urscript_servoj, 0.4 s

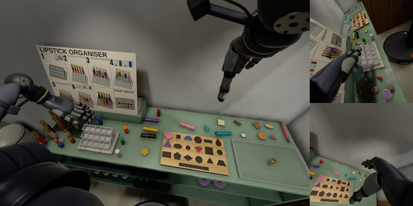R joints 147 19 -114 116 101 -67 91, 441 -13 415, 0 0 -100, 100 0 0, 96, tips 15 -12 123, 21 106 124, 4 106 125, -13 107 122, -28 104 102. L joints -44 59 48 100 97 -88 -70, 280 523 117, -14 7 -99, -51 85 13, 30, tips 56 -103 74, 27 -144 96, 5 -153 102, -18 -145 97, -40 -123 85. Torso joints 753. Base. Camera 121 33 642, 60 27 -75, 41 -91 0
servoj([2.5635, 0.3283, -1.9928, 2.0163, 1.7547, -1.1639, 1.5797]) # right
rq_move(0) # right
set_thumb([0.015, -0.012, 0.123]) # right
set_index([0.021, 0.106, 0.124]) # right
set_middle([0.004, 0.106, 0.125]) # right
set_ring([-0.013, 0.107, 0.122]) # right
set_little([-0.028, 0.104, 0.102]) # right
servoj([-0.7648, 1.0227, 0.8441, 1.7478, 1.6994, -1.5431, -1.2273]) # left
rq_move(176) # left
set_thumb([0.056, -0.103, 0.074]) # left
set_index([0.027, -0.144, 0.096]) # left
set_middle([0.005, -0.153, 0.102]) # left
set_ring([-0.018, -0.145, 0.097]) # left
set_little([-0.040, -0.123, 0.085]) # left
set_torso([0.753])
set_base([0.000, 0.000, 0.0000])

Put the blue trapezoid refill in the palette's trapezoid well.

servoj([-0.6761, 0.9182, 0.8071, 1.7254, 1.8542, -1.5446, -1.4397]) # left
rq_move(175) # left
set_ring([-0.017, -0.144, 0.098]) # left
set_base([0.000, 0.000, -0.0005])
